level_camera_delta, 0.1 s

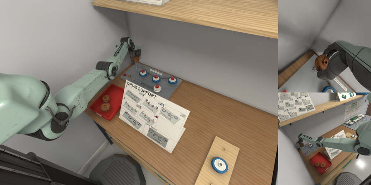R -114 737 1042, 0 100 0, 43 0 90, 66, tips 20 13 149, 31 98 150, 8 99 150, -14 52 67. Base. Camera 855, -8 76 65, 99 10 0

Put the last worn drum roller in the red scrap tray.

R497499494500500500485t501516499i499492500m500492499r500500500 B500500500
